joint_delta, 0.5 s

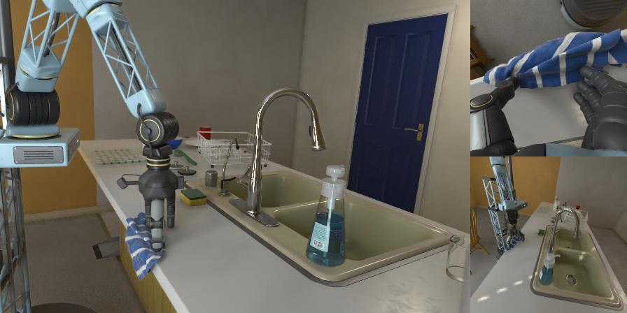R joints 63 37 15 117 -18 28 -116, 432 -444 937, 1 1 -100, 15 99 1, 113, tips 0 -70 176, 30 67 178, 0 67 178, -30 67 178. Torso joints 586. Camera 341 -1307 1332, 32 93 -21, 95 -31 5

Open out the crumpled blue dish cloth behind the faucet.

R521499518515471494439498t500501501i500498501m500500501r500500500
